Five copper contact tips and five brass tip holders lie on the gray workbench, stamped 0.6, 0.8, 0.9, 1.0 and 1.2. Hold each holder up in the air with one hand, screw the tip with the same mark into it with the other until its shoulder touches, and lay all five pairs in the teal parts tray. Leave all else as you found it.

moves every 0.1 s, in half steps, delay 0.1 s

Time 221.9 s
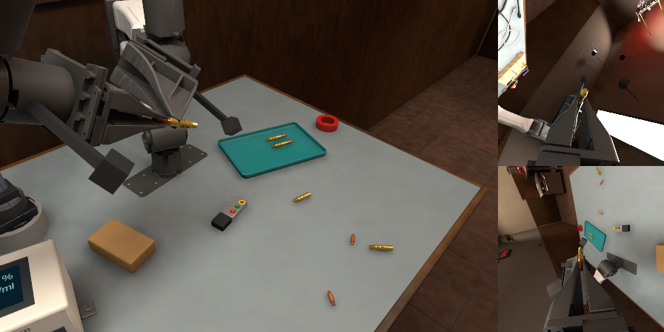C538 R477547345558537572472593475007 L485561341502492400557418508009

R498500501595552587500
R497498505598552590500
R498496508600552591500
R498496508602552591500
R500494508603552589500
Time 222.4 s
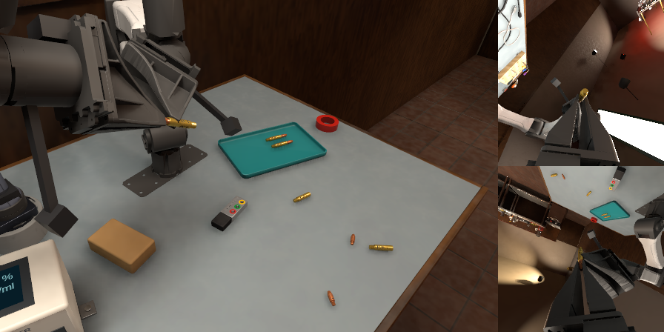C538 R477548345567526570428548551007 L485561341501492400557418507009

R500494506603552589500
R500492506601552587500
R502492507601552587500
R503492505601552587500
R503492505601552587500
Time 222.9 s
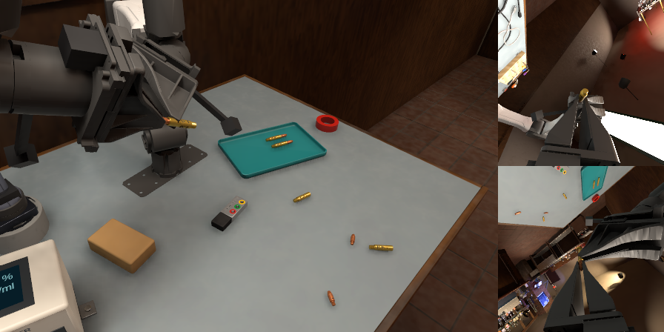C538 R477548345577526558458452577007 L485561341501492400557418507009

R503492505603552587500
R503492503601552587500
R505496503601552587500
R506496502599552586500
R504498501589546577500
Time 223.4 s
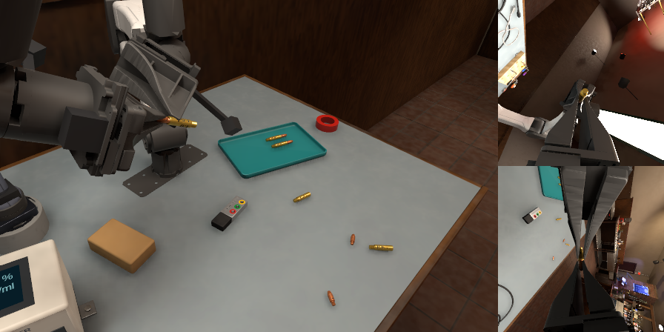C538 R477547345578538550532407520007 L485561341502492400556418508009

R504500501571536560500
R503500503527514522500
R504500499482490481513
R502498501442470445500
R501498504419454425500
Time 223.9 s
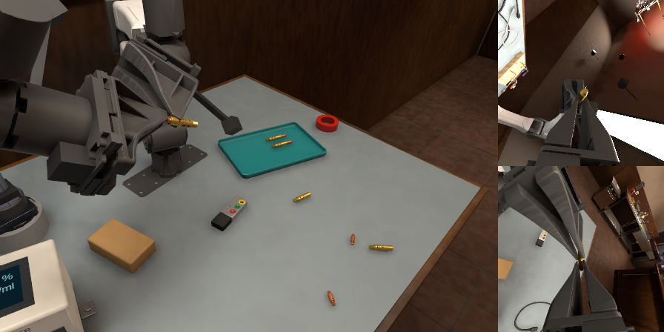C538 R477547345576542550552415492019 L485561341502492400556418508009

R502500501407450415500
R501498504401446412500
R502498501400446409500
R501498502402446410500
R501498504402446410500
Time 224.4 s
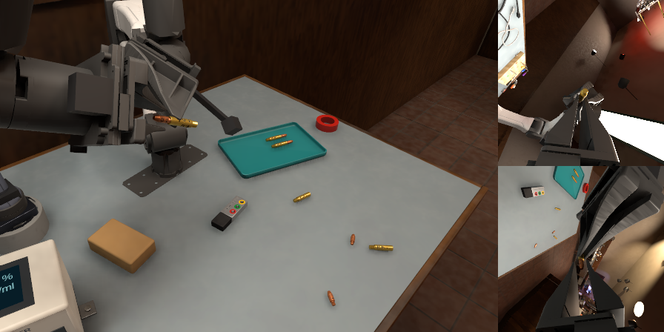C538 R477547345579529555485423563020 L485561341502492400556418508009

R499498504402446410500
R499496502400444407500
R498494501402444408500
R498492501402444408500
R496494501402446408500
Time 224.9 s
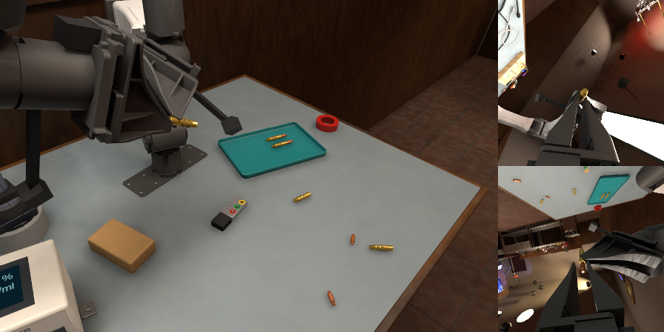C538 R478548346571524566430510571020 L485561341502492400556418508009

R496498499402446410500
R496504499401446412500
R498504499399446411500
R498502499401446412500
R496500499411450421500
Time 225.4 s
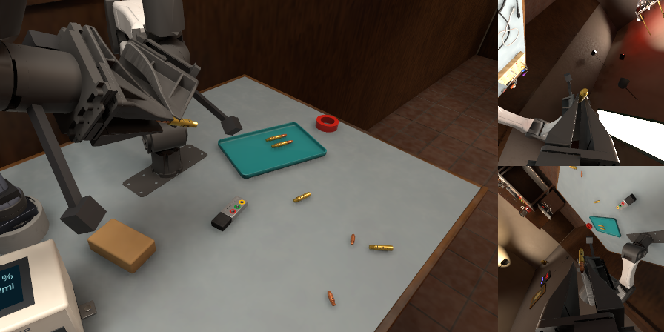C538 R478547345561532572449586504020 L485561341502492400556418508009

R493498502426458435500
R493500504453472459500
R496500499477488479500
hold
hold
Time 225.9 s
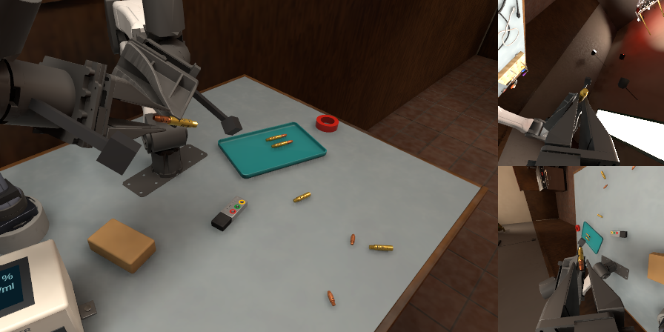C538 R477547346558540571487591459020 L485561341502492400556418508009

R497504497520510520487
R496506499543524540500
R495504503569536562500
R498502499585546578497
R497502503595550587500
